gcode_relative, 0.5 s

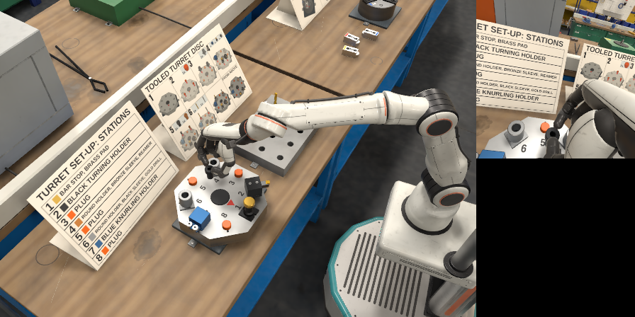R 727 300 173, 14 32 -94, 91 -42 -1, 9, tips 25 44 155, 25 85 157, 9 64 89, -14 60 80, -31 60 73. Base. Camera 329 1000 1223, 25 -57 -78, -92 -40 -1

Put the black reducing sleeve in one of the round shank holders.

G91 G1 X43.1 Y64.0 Z-10.1 A0.2 B-0.1 C12.9 S0.0
